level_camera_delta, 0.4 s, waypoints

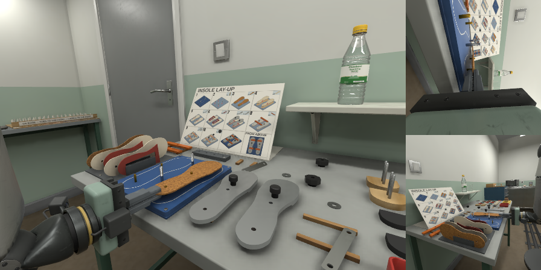R -110 203 359, 64 4 77, 2 -100 3, 2. Base. Camera 222, -1 22 98, 100 3 0

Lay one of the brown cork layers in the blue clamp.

R500502500498500502499 B500500500
